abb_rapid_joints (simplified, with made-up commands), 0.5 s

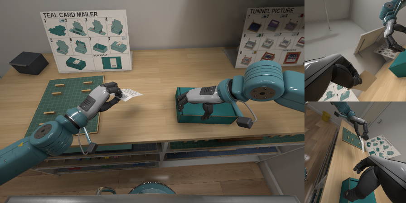R joints 69 60 -71 132 70 -57 8, 388 -141 133, 0 0 -100, 47 88 0, 66, tips 15 6 124, 21 87 126, 4 87 125. L joints 10 54 -38 136 -33 -23 74, 437 114 171, 64 -45 -62, -51 35 -79, 0, tips 16 -37 125, 19 -46 117, 5 -46 114. Torso joints 294. Base. Head 0 54. Camera 146 -1 539, 58 0 -81, 0 -100 0
T_ROB_R: MoveAbsJ [68.6,60.3,-71.3,131.9,69.8,-57.3,8.2], v10, fine, tool0;
T_ROB_R: g_MoveTo 65.8;
T_ROB_R: Set_thumb [14.7,6.3,124.3];
T_ROB_R: Set_index [20.8,87.0,125.8];
T_ROB_R: Set_middle [4.4,87.3,125.2];
T_ROB_L: MoveAbsJ [10.3,54.4,-38.2,136.1,-32.7,-22.9,73.9], v10, fine, tool0;
T_ROB_L: g_MoveTo 0.0;
T_ROB_L: Set_thumb [15.7,-37.2,125.0];
T_ROB_L: Set_index [19.3,-46.2,116.8];
T_ROB_L: Set_middle [4.5,-45.7,114.1];
Set_torso [293.6];
Set_base [0.0,0.0,0.0];
Set_head [0.0,54.4];

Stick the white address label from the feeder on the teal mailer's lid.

T_ROB_R: MoveAbsJ [68.6,60.2,-71.3,131.9,69.6,-57.4,8.4], v300, fine, tool0;
T_ROB_R: Set_thumb [14.1,6.6,124.1];
T_ROB_R: Set_middle [4.5,86.9,125.3];
T_ROB_L: MoveAbsJ [10.2,54.5,-38.1,136.1,-32.8,-22.8,74.1], v300, fine, tool0;
T_ROB_L: Set_thumb [16.7,-59.0,116.9];
T_ROB_L: Set_index [20.2,-36.8,110.5];
T_ROB_L: Set_middle [5.4,-39.4,109.2];
Set_base [-5.7,-129.7,-0.7];
